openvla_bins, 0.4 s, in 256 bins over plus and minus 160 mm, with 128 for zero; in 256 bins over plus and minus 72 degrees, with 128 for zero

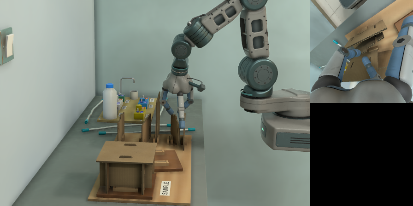R 76 27 1899, -6 85 53, -99 2 -15, 12, tips 0 -16 158, 124 0 138, 0 16 158, -124 0 138. Base. Camera 651, 1 -97 -26

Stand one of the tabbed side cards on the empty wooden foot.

128 142 132 128 128 128 20 128 128 128 128 128 128 128 128 128 128 128 128 128 128 128
